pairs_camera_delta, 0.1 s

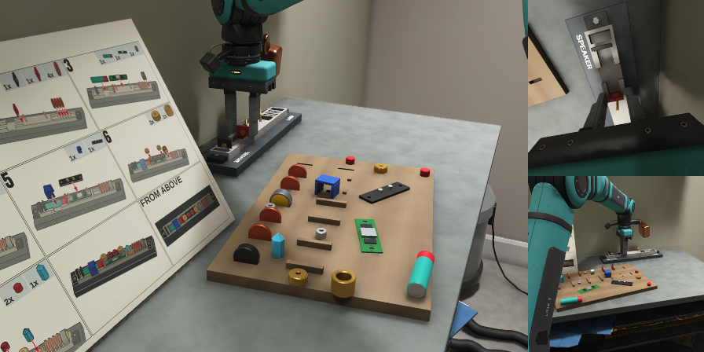R -39 -89 978, 0 92 40, -92 -16 35, 32. Camera 358, 1 -92 -40

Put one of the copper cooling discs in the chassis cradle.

position x=+0 y=-7 z=-4 rotation rx=+0.0 ry=+0.0 rz=-0.1 grip=+8
